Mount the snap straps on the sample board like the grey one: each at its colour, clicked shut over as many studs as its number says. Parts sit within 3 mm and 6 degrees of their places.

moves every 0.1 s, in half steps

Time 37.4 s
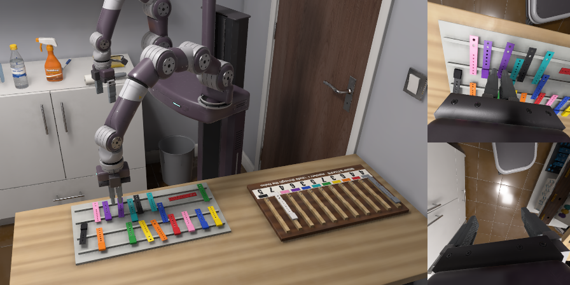C532 R397697645500600499565500424094e428581670 L427724516501600500595499532011e461622557

L413508497
L439514499
L467514498499500504500
L488512498
hold
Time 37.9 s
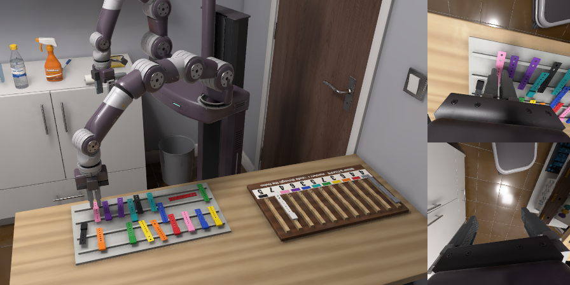C532 R397697645500600499565500424094e428581670 L413727515500600500595500532011e454632557

hold
hold
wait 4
L503498503
hold
hold
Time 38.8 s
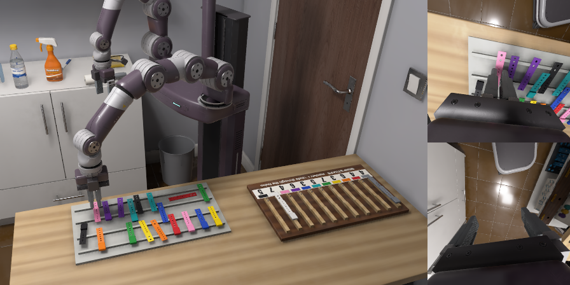C532 R397697645500600499565500424094e428581670 L414728515500600500595500532011e454632557

L502498501
hold
L501500503
L498510506
L497520510
L498524508
L501520504
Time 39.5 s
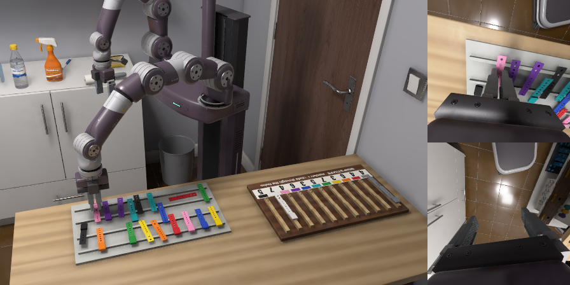C532 R397697645500600499565500424094e428581670 L413732517500600500595500532011e454635557

L501512503
L501506503
hold
hold
L502498501500502500489
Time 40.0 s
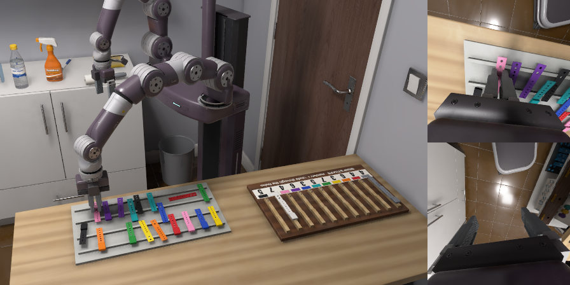C532 R397697645500600499565500424094e428581670 L413733517500600500595500532011e453636557

hold
hold
hold
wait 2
L501484503
L506468502
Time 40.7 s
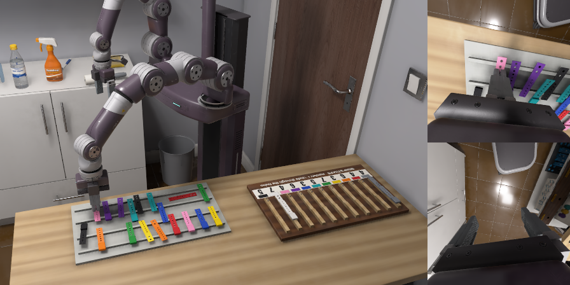C532 R397697645500600500565500424094e428581670 L413732517500600500595500531002e453635557

L522456503
L546456507
L577466510
L599482511
L612492511
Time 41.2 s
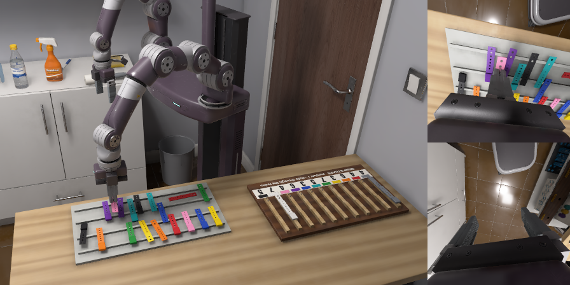C532 R397697645500600499565500424094e428581669 L430724518499600499595501531002e462620558

L614498512
L614500512
L613500514
L614500512
R501498503 L614500512
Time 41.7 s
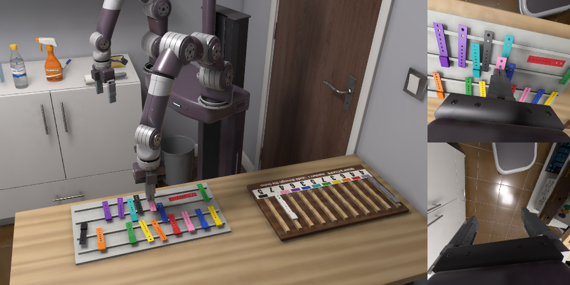C532 R397697645500600499565500424094e428581669 L459724521499600500595501531002e477610557

L614500512
L615500514
L615500514
L614498512
L614500512501498496500
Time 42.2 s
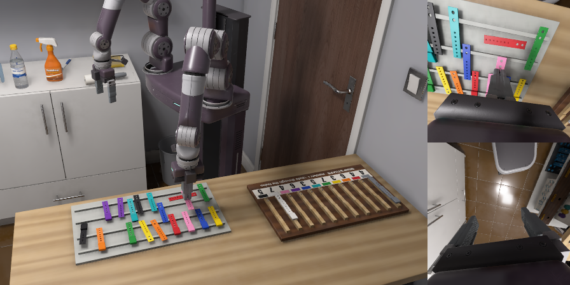C532 R397697645500600499565500424094e428581669 L488724524499600500595501531002e494605555

L614500512
L615500514
L615498514
L616498512
L614500512
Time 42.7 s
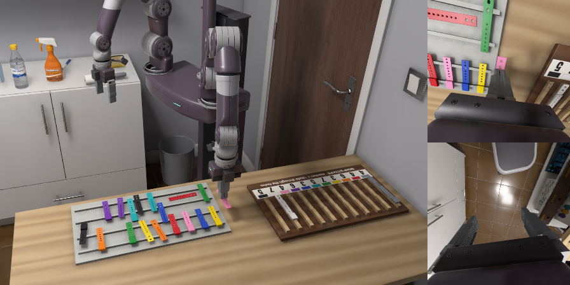C532 R397697645500600499565500424094e428581669 L518724527499600500595501532002e513603556

L613500514
L615500514
L615498514
L616498512
L615498514
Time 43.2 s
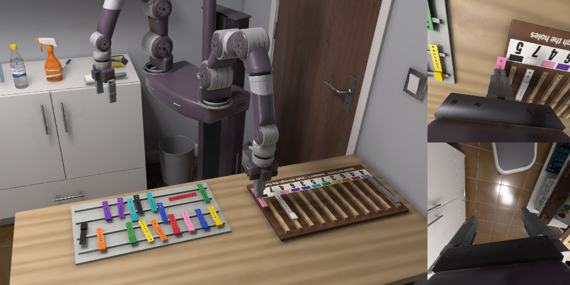C532 R398697645500600499565500424094e428581669 L547724530499600500595501532002e532605559

L613500514
L611500513
L606500511
L587506509
L563510508
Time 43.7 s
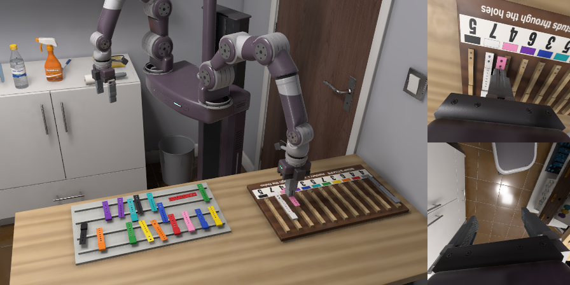C532 R398697645500600499565500424094e428581669 L572726533498600500595501532002e547610563

L534512505
L512510502
L502506501
hold
hold
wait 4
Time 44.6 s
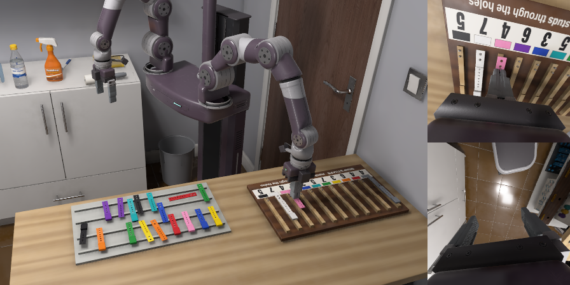C532 R398697645500600499565500424094e428581669 L575728533499600500595501532002e550613563

L496498501
hold
hold
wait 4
L499506504
L497514503
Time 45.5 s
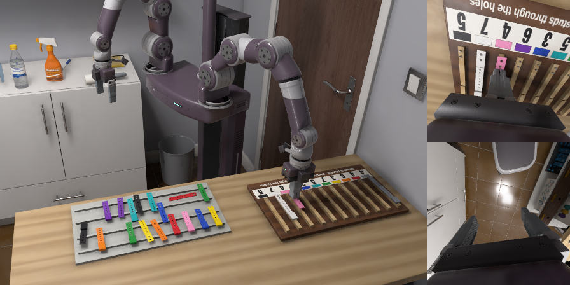C532 R398697645500600499565500424094e428581669 L575728533499600500595501532002e550613563

L497520503
L497522503
L497520503
L497522503
L496524505
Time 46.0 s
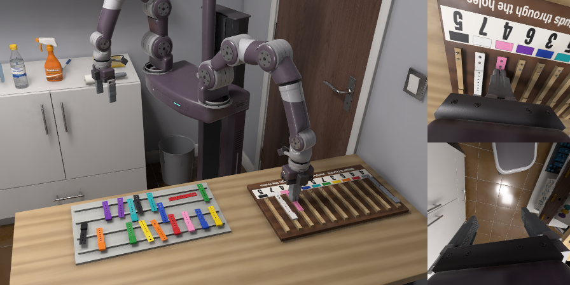C532 R397697646500600499565500424094e427581669 L574731533500600499595500532002e551615562

L496526505
hold
L497524503502500501500
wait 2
L497516503
L499510504
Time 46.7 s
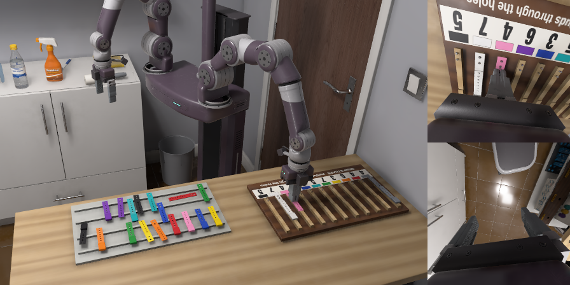C532 R397697646500600499565500424094e428581669 L574731533500600499595500532002e551615562

L499506504
L499500502
L499498502
L499498502502500501510
L499498502500500500509
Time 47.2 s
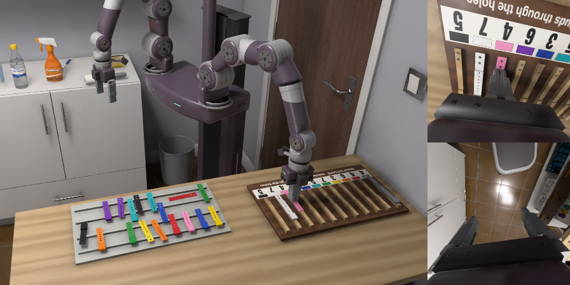C532 R398696645500600499565500424094e428581670 L574731533500600500595500532011e550615562

L499498502500500500500
hold
hold
hold
L497484501
L496470501500500500521
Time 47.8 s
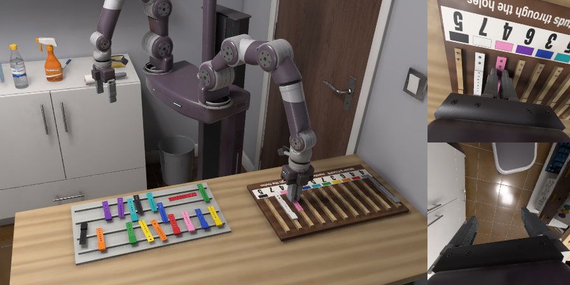C532 R398696645500600500565500424094e428581670 L574730533500600500595500532011e550614562

L479462493
L459466485
L428478475
L406490465
L397498462
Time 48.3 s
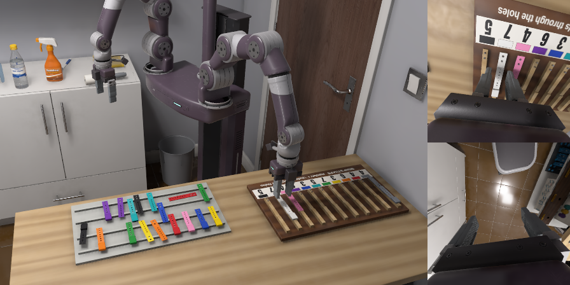C532 R398697646500600500565500424094e428581669 L561724528500600500595500532032e541608560

L395500460
L393500459
L395500460
L395500462
L393500461
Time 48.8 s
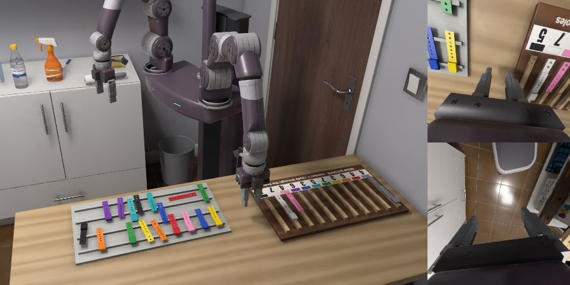C532 R398697645500600500565500424094e428581669 L534724518501600500595499532032e524607553

L393498461
L393498459
L395498460
L395500462
L397500462
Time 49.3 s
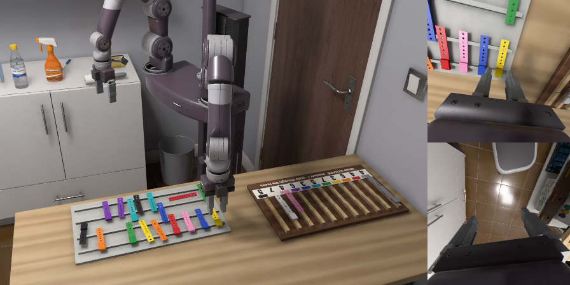C532 R397697645500600500565500424094e428581669 L507724507501600501595499532032e507611548

L403502462
L423508471
L445514480
L471516491
L490512497
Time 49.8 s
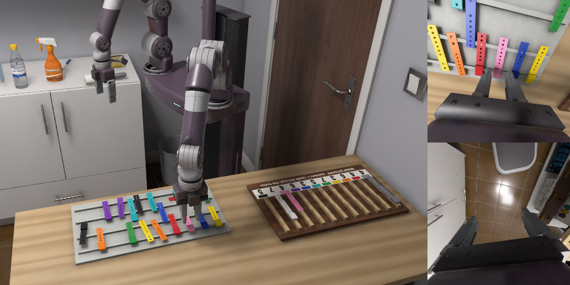C532 R397697645500600500565500424094e428581670 L489727500501600501595499532032e497617545

hold
L501500503499502502500
hold
hold
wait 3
L501496504
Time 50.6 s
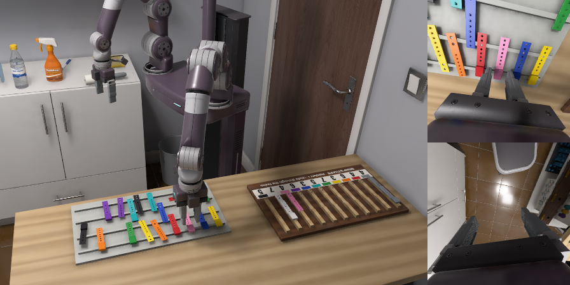C532 R397697645500600500565500424094e428581670 L489728500500600500595500531032e497617545

hold
L501498503
hold
hold
L502506494
L504516487
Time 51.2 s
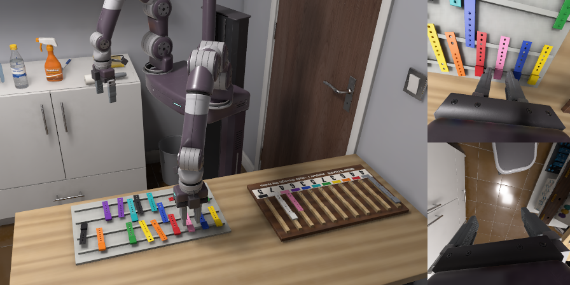C532 R397697645500600499565500424094e428581670 L490729499500600500595500531032e497618544

L504524489
L502522494
L501514498
L501504503
L501500503
